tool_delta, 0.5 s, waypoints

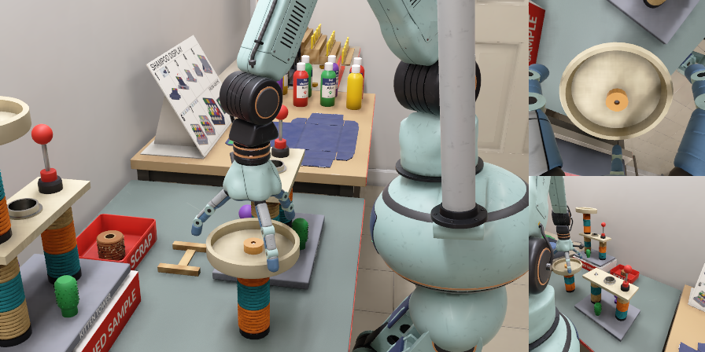R -21 516 903, 0 100 1, 98 0 -19, 142, tips 0 -99 135, 86 50 135, -86 50 135. Base. Camera 706, 0 40 92, 100 0 0

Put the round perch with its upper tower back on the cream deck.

R500500509500500500500t500506505i495497505m506496505 B500500500
